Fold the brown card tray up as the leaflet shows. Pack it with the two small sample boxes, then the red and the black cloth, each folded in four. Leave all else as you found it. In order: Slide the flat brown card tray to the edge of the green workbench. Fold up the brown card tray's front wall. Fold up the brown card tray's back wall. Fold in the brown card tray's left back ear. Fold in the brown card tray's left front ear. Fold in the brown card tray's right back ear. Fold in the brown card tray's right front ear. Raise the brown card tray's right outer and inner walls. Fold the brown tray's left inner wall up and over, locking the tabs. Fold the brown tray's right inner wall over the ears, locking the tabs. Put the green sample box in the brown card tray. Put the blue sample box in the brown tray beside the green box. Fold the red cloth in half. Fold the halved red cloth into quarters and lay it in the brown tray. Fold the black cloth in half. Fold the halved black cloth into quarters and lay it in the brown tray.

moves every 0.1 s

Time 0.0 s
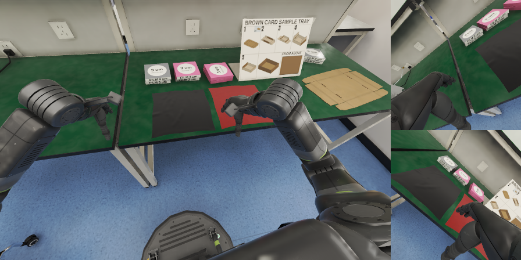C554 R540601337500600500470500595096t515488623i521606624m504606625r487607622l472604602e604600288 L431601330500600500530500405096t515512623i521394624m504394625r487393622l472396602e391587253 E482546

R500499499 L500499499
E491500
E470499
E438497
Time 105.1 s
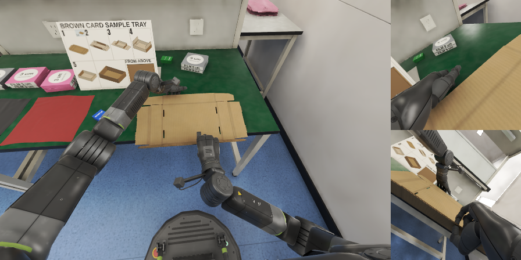C554 R509626326494579561492439579000t519540605i520554607m506545563r490543556l478542551e585625247 L479629389524597496481501402000t565404580i523420605m505416612r487422606l468432591e434587294 E494546

hold
L500499497
L500499494
L500499492
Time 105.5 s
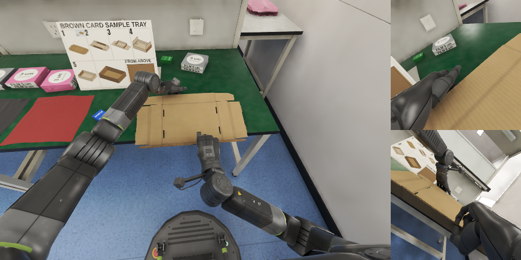C554 R509626326494579561492439579000t519540605i520554607m506545563r490543556l478542551e585625247 L479629388524597496481500402000t565404580i523420605m505416612r487422606l468432591e433587294 E494546

L500499492500501500500
L501499493
L501499493
L500499493
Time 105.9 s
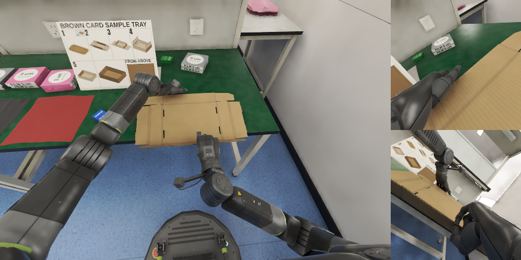C554 R509626326494579561492439579000t519540605i520554607m506545563r490543556l478542551e585625247 L480629385524597496480500402000t565404580i523420605m505416612r487422606l468432591e432589292 E494546

L500499493
L500499493
L501499493499500500500
L501499493
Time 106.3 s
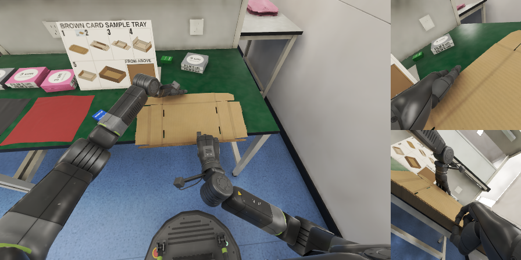C554 R509626326494579561492439579000t519540605i520554607m506545563r490543556l478542551e585625247 L480629383524597495480500402000t565404580i523420605m505416612r487422606l468432591e430591291 E494546

L500499493
L500499493
L500499493
L501499494
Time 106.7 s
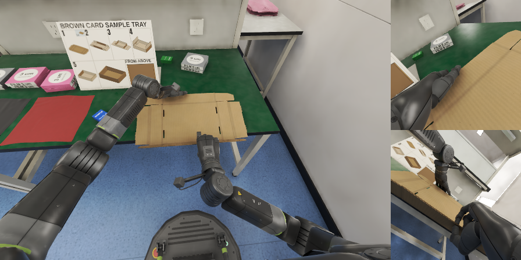C554 R509626326494579561492439579000t519540605i520554607m506545563r490543556l478542551e585625247 L480629380524597495480500402000t564404580i523420605m505416612r487422606l468432591e428592290 E494546

hold
hold
L500499499
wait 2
R500499500499500500500 L500499499
R501499500498500499500 L500499498
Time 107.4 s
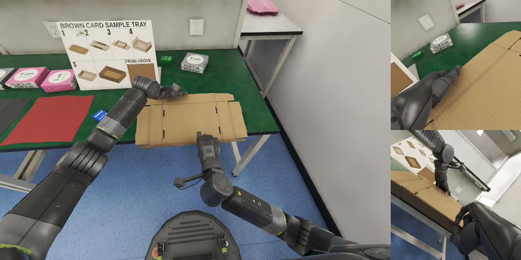C554 R509626326494579561492439579000t519540605i520554607m506545563r490543556l478542551e585625248 L480629380524597495480499402000t564404580i523420605m505416612r487422606l468432591e428593289 E494546

R501499501497500499500
R501498501497500499500 L500499498
R500498501497500500500 L501499498
R500498501497500500500 L501499497
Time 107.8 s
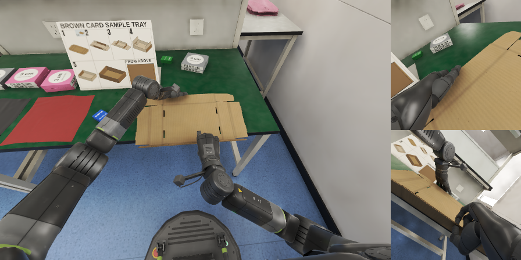C554 R510625326495582558491442581000t519540605i520554607m506545563r490543556l478542551e584625249 L480629379524597495480499402000t564404580i523420605m505416612r487422606l468432591e428593289 E494546

R500498501497500500500 L501499497501500500500
R500498501497500500500
R500498500
L500499499
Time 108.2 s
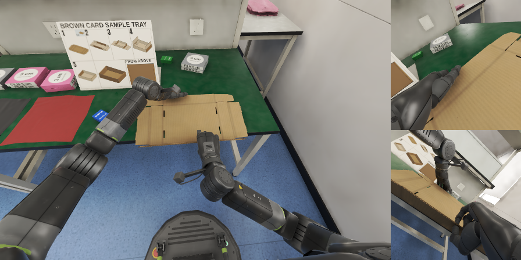C554 R510625327495584554491445583000t519540605i520554607m506545563r490543556l478542551e583625250 L480629378524597495480500402000t564404580i523420605m505416612r487422606l468432591e427594288 E494546

hold
hold
hold
hold
hold
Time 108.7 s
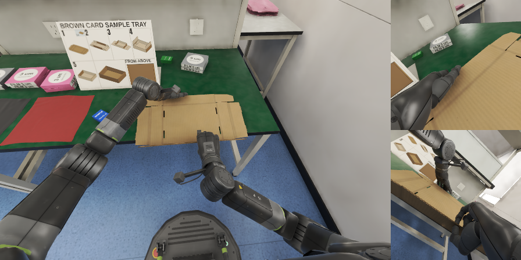C554 R510625326495584554491445583000t519540605i520554607m506545563r490543556l478542551e583625250 L480629378524597495480500402000t564404580i523420605m505416612r487422606l468432591e427594288 E494546

R500499498
hold
hold
hold
Rt502507497i501492495
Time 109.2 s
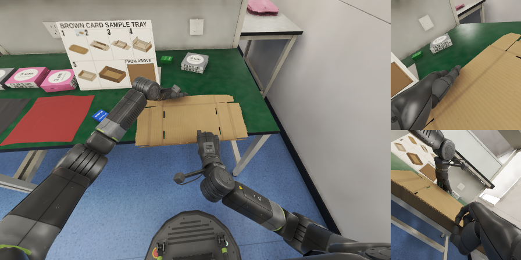C554 R510625326494584554491445583000t519540605i520554607m506545563r490543556l478542551e583625250 L480629378524597495480500402000t564404580i523420605m505416612r487422606l468432591e427594288 E494546

Rt501502499i500497499
Rt499499500i499500500
Rt499499500i498502500
Rt500498500i500503500
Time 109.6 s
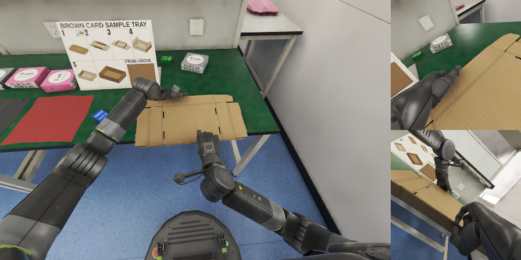C554 R510625326495584554491445583000t519539606i520555607m506545563r490543556l478542551e583625250 L480629378524597495480500402000t564404580i523420605m505416612r487422606l468432591e427594288 E494546

Rt500498500
hold
Rt499499500i499501500m500499505r500499502l500499501
Rt499496500i498503500m500499506r500498506l501498505
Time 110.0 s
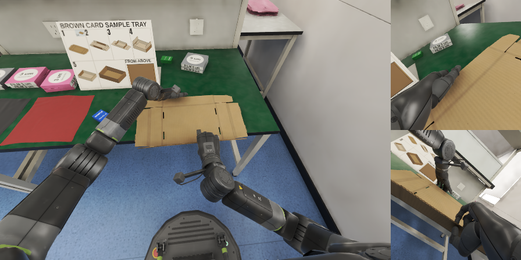C554 R510625326495584554491445583000t519537606i520557607m507545564r490543556l478541551e583625250 L480629378524597495480500402000t564404580i523420605m505416612r487422606l468432591e427594288 E494546

Rt499494501i498505500m500500506r500498504l501499504
Rm500500506r500498506
Rm500499505r500499505l500500502
Rt499497500i499503500m500499504
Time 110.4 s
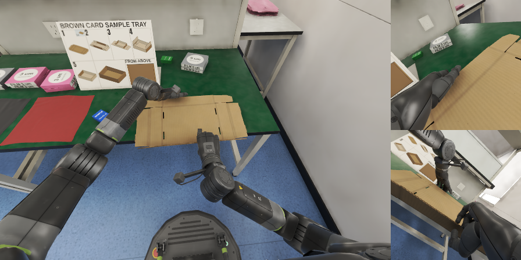C554 R510625326495584554491445583006t518531607i518562607m507544572r490540563l478540555e583625250 L480629378524597495480500402000t564404580i523420605m505416612r487422606l468432591e427594288 E494546

Rt499497500i499504500l500500502
R500499500m499500503r500500501l500500502
Rr500500501
R500498499t500497500i500502500
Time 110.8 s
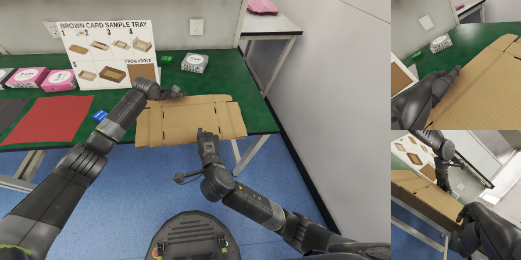C554 R510625326495584554491445583011t517529607i518566607m506543574r490540566l478540558e583625250 L480629378524597495480500402000t564404580i523420605m505416612r487422606l468432591e427594288 E494546

R500494496l501500501e500499504
R500488494t500497500i500503500m500501501
R500481492t499497500i499503500m501500500
R501480492m501500499l500499501
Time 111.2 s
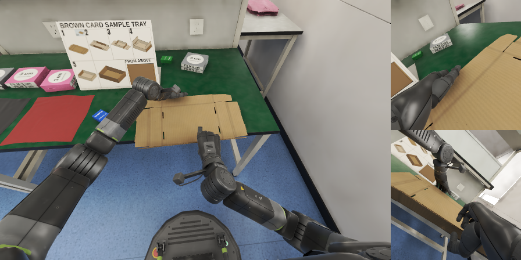C554 R510621324495584554491445583016t517525606i517569608m506544575r490540566l479540559e583625251 L480629378524597495480500402000t564404580i523420605m505416612r487422606l468432591e427594288 E494546

R500486494t500499500m500500499
hold
hold
hold
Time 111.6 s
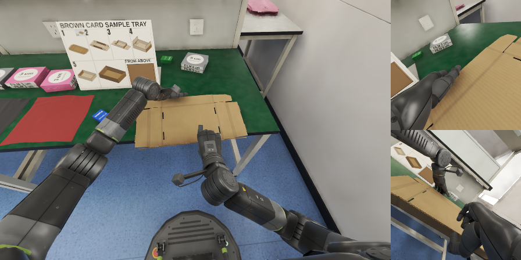C554 R510618323495584554491445583018t517524606i517570608m506544574r490540566l479539560e582625251 L480629378524597495480500402000t564404580i523420605m505416612r487422606l468432591e427594288 E494546

R502497502499497499500t500499500i500501500
R503493506498494498500t500497500i500502500
R504489510496489497500i500502500
R504488512495486497500t500497500i500502500
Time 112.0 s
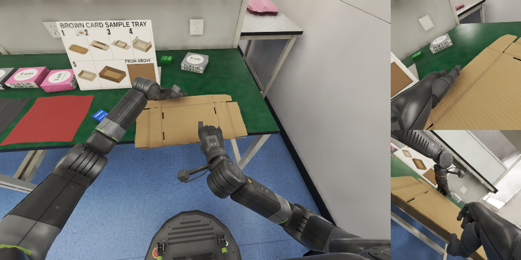C554 R511615326492586550481449584021t517522606i517572608m506544574r490540566l479539560e585623255 L480629378524597495480500402000t564404580i523420605m505416612r487422606l468432591e427594288 E494546

R506487513495484497500t499497500i499503500
R506487513495484497500
R505488513495484496500t499497500i499503500
R504489514494484496500e524473527
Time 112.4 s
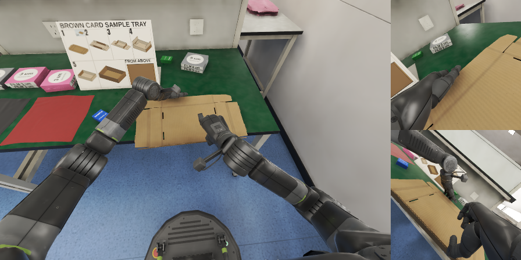C554 R512611331486590542461456581026t516518606i516575608m506544574r490540566l479539560e594615265 L480629378524597495480500402000t564404580i523420605m505416612r487422606l468432591e427594288 E494546

R504491514494484497500t500497501i500503500e523472525
R503492513494484497500e521472522
R502495512495484497500t499496503i499504503
R502496512495484496500t499498501i499502501
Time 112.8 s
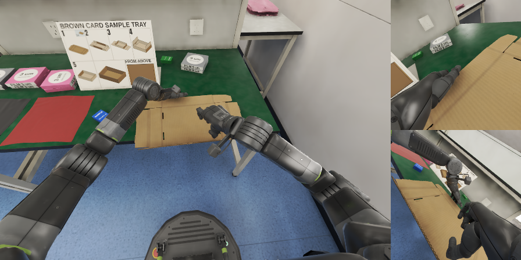C554 R513609336483593532442464573032t516515609i516579609m506544574r490540566l479539560e602605274 L480629378524597495480500402000t564404580i523420605m505416612r487422606l468432591e427594288 E494546

R502498513497484496500t499496505i499504505
R501498513498484495500
R500499512499484495500t500496506i500504507
R500499512499484494500t500498503i500502503
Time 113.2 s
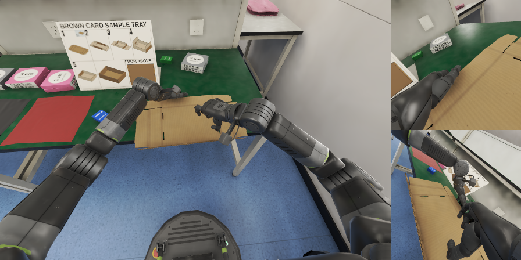C554 R514609341484595525425471560038t515510614i515584616m506544574r490540566l479539560e606597280 L480629378524597495480500402000t564404580i523420605m505416612r487422606l468432591e427594288 E494546

R501500512499484494500t500496506i500503506
R501501512499485494500t500498503i500502503
R501501512499484495500t500495507i500504507
R500502511498484495500t500499503i500502503
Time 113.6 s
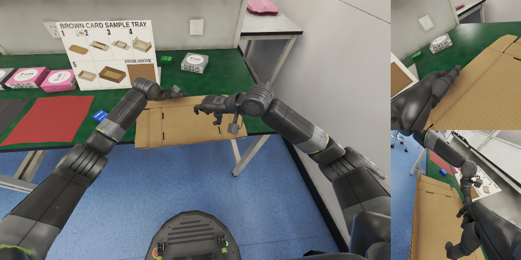C554 R515610346486597520412479542045t515506621i515589623m506544574r490540566l479539560e605591286 L480629378524597495480500402000t564404580i523420605m505416612r487422606l468432591e427594288 E494546

R500502512499484494500t500496504i500503504
R499503512499484494500t500499502i500501502
R499503512499484494500t500495502i500504502
R499505511499484494500t502497501i500501501
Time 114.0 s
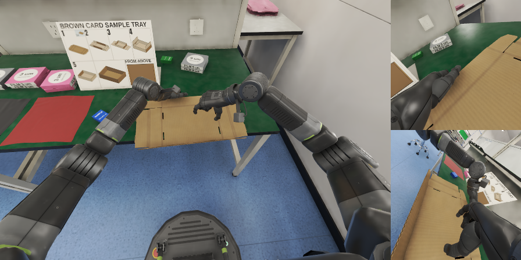C554 R515612351490598516404487523050t515502624i515592625m506544574r490540566l479539560e601587292 L480629378524597495480500402000t564404580i523420605m505416612r487422606l468432591e427594288 E494546

R498506511499484494500t500494500i500504500
R498507511499484494500t499498500i500501500
R498507511499484495500t499495500i500505500
R498509511499485495500t500498500i501502500
